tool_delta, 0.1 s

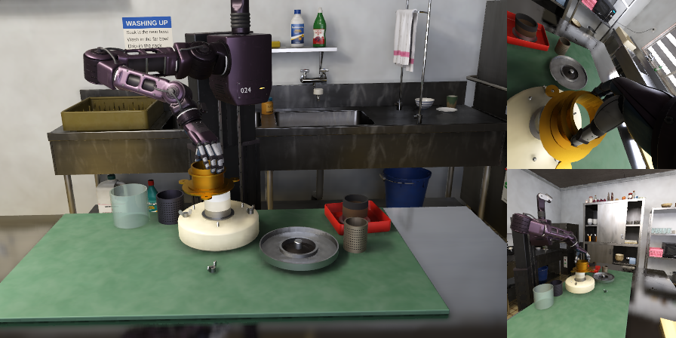R -125 378 1156, 0 100 -1, 72 0 -69, 78, tips 12 -6 104, 18 81 106, 3 87 105, -11 81 102, -23 78 91. Base. Camera 601, -1 32 95, 100 2 0

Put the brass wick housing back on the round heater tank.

R531495505500501495485t501544499i499474500m501482499r501493501l500501499 B500500500
